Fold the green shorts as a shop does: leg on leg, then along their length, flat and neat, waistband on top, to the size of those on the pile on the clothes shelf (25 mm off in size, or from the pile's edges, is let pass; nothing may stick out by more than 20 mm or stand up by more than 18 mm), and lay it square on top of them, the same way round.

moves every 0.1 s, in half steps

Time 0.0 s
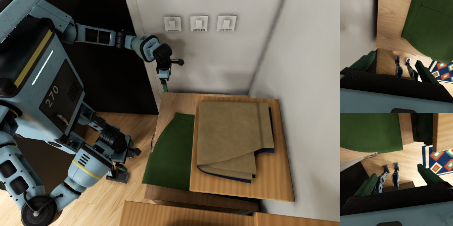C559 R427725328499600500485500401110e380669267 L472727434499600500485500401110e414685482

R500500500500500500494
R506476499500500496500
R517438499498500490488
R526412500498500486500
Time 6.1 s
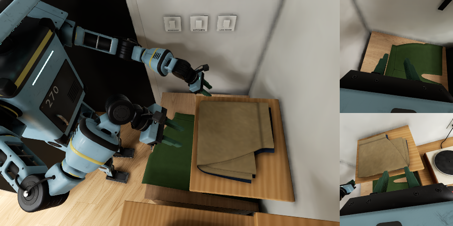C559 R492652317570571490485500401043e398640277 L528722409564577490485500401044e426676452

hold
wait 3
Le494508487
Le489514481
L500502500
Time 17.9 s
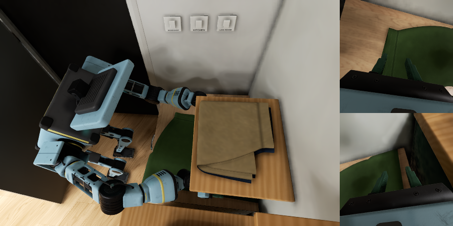C559 R533765296573567488485500401049e425699281 L541778401550586493485500401050e448756436

hold
hold
R500500500 L500500500
R500498500e499502498 Le504506498
Re498506494 L500498500e506514499
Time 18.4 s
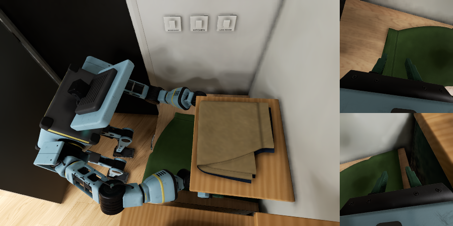C559 R533765296573567488485500401049e425699281 L541778401550586493485500401050e448756436

R500500500e497510493 Le509522501
Re496510491 Le513526501
Re496514491 Le515530500
Re495518489 Le517530499
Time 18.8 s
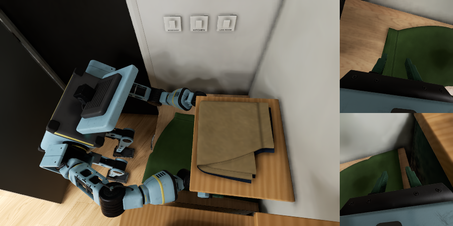C559 R533765296573567488485500401049e424702279 L541778401550586493485500401050e451762436

Re495518489 Le516530497
Re496518491 Le516528497
R501500502e496518491 L499500498e514526498
R500502500e497516493 L500502500e513522499
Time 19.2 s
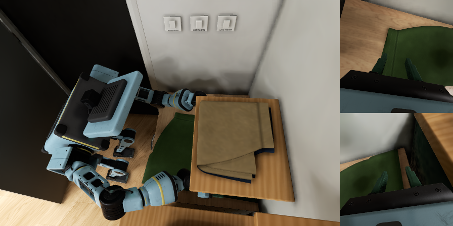C559 R534765296573567488485500401049e423706277 L541778401550586493485500401050e454768436

Re498512494 Le508516499
R500502500 L500502500
R500502500
L500502500
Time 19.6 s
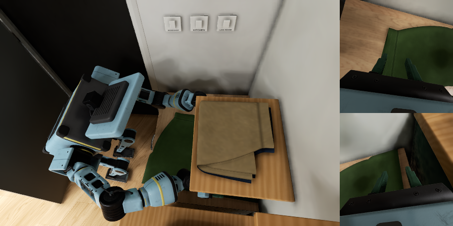C559 R533765296573567488485500401049e423708277 L541778401550586493485500401050e455770435

hold
hold
hold
B504500502
B515501510
